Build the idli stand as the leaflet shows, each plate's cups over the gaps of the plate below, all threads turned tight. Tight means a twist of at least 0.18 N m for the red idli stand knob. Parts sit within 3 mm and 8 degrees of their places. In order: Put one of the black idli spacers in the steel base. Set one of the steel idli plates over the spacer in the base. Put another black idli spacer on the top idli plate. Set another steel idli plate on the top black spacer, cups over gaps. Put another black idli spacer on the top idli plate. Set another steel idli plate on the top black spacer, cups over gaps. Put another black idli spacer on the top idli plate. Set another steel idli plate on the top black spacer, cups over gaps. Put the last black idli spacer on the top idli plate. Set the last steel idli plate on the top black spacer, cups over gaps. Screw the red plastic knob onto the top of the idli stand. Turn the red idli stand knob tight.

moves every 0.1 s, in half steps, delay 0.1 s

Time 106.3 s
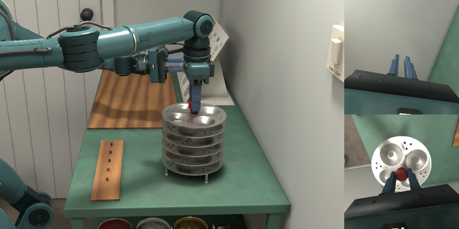C524 R511617520500600500488500599030e448567479 L512606584598493484506600498016e401618642

R501498502500570500500
R502498499500604500500
R502498499500616500500
R501498497500620500500
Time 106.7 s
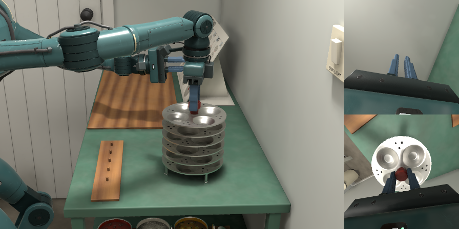C524 R511617520500600500549500587030e448566479 L512606584598493484506600498016e401618642

R500498500501618502500
R500498500501618502500
R499498498501618502500
R499498498500618500500e498490501
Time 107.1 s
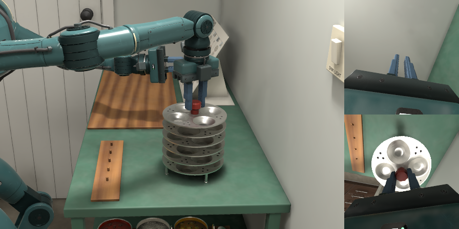C524 R511617520500600500598500522030e448566479 L512606584598494484506600498016e401618642

R499498498501618502500
R500498500501620502500
R498498501501620502500
R498498501503618501500
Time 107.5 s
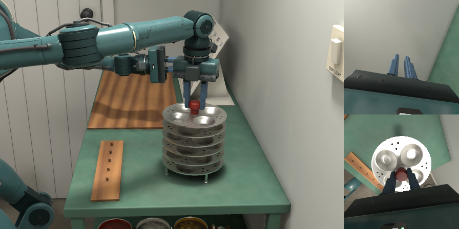C524 R511617520500600499581499441030e448565479 L512606584598494484506600498016e401618643

R498498501503618501500
R498498501501618502500
R498498501501618502500
R498498501503618501500
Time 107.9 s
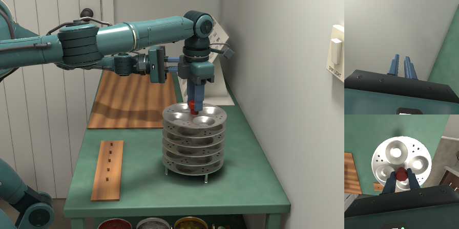C524 R511617520500600499510499400030e448564480 L512606584598494484506600498016e401618643

R498498501503618501500e497490499
R498498501503618501500
R500498500502620499500
R500498500500618500500
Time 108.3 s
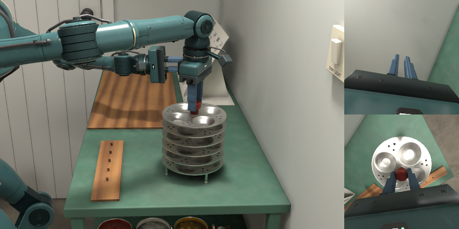C524 R511617520500600499440499420030e448563480 L512606584598494484506600498016e401618643

R500498500502618499500
R500498500502618499500
R500498500502618499500
R500498500502618499500
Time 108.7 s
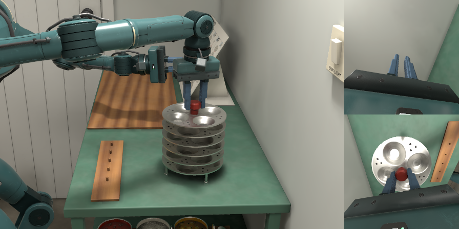C524 R511617520500600499400500502030e447562480 L512606584598494484506600498016e401618643

R500498500503620501500
R500498500501594502500
R500498500500548500500
R500498500500514500510
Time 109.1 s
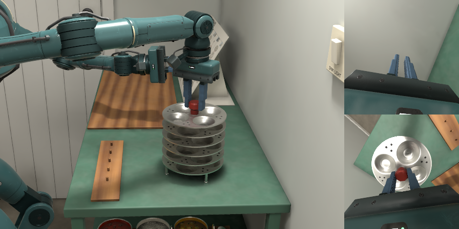C524 R511617520500600500421500561030e447561480 L512606584598494484506600498016e401618643

R500498500500502500509
hold
hold
R500502500500474500500
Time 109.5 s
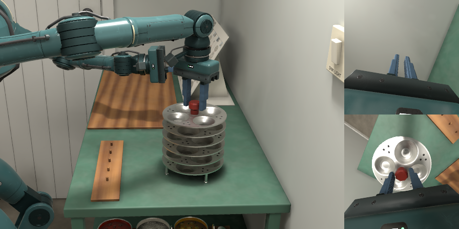C524 R511617520500600500421500562039e447561480 L512606584598493484506600498016e401618643

R500502500500430500500e500500500
R500500500500396500500
R500500500500384500500
R500500500500382500500
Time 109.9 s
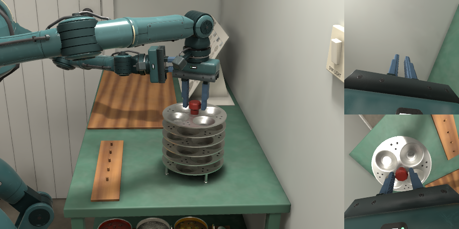C524 R511617520500600500401500514039e447562480 L512606584598493484506600498016e401618643

R499500498500382500500
R500500500499382498500
R500500500499382498500
R500500500500380500500
